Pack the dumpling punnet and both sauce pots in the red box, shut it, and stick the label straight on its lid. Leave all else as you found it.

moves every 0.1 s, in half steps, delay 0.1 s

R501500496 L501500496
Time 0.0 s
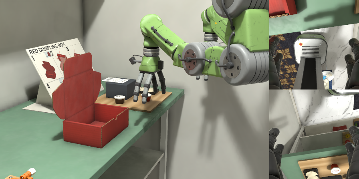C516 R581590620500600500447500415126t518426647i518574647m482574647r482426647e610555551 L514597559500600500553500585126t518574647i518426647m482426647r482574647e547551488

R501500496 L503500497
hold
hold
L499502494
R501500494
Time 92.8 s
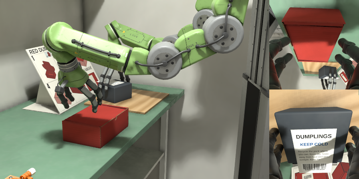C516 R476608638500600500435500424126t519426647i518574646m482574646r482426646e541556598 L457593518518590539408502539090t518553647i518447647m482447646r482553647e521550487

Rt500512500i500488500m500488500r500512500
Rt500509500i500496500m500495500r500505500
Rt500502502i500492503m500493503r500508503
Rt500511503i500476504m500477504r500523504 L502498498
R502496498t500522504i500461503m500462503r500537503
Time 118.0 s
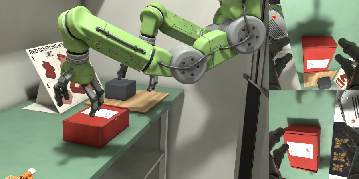C516 R501584561477597510589525462110t519437647i518563647m482563647r482438647e580546589 L459584488494595530408483535090t518553647i518447647m482447646r482553647e534551479

hold
R504500499 L503498505
hold
hold
hold
R502500500
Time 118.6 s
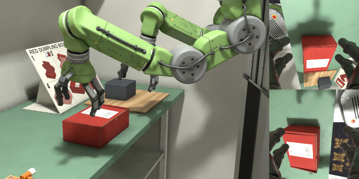C516 R501584561477597510589525462110t519437647i518563647m482563647r482438647e581546590 L459584489494595530408483535090t518553647i518447647m482447646r482553647e534551479

hold
hold
hold
hold
hold
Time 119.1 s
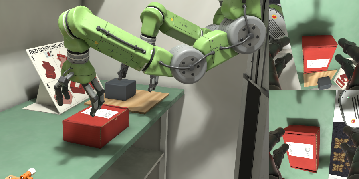C516 R501584561477597510589525462110t519437647i518563647m482563647r482438647e581546590 L459584489494595530408483535090t518553647i518447647m482447646r482553647e534551479

hold
hold
hold
hold
hold
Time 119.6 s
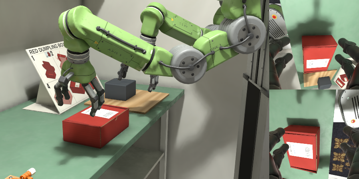C516 R501584561477597510589525462110t519437647i518563647m482563647r482438647e581546590 L459584489494595530408483535090t518553647i518447647m482447646r482553647e534551479

done
